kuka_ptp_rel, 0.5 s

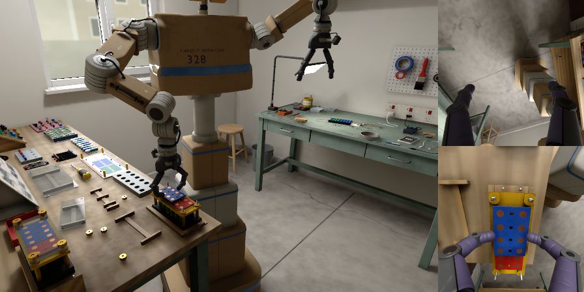R joints 68 33 -103 89 -64 -18 34, 348 -258 881, 0 1 -100, -34 94 1, 50, tips 0 -34 133, 0 33 135. L joints 135 39 -116 108 -84 33 -117, 362 304 1242, 0 0 -100, 0 -100 0, 126, tips 0 75 146, 0 -74 147. Torso joints 667. Base. Camera 1157 -440 1371, -85 38 -36, 41 91 0

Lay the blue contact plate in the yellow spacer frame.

R: PTP_REL {A1 -0.66, A2 -0.35, A3 -0.12, A4 -1.94, A5 0.96, A6 0.99, A7 -1.58}
R: GRIP(34.6)
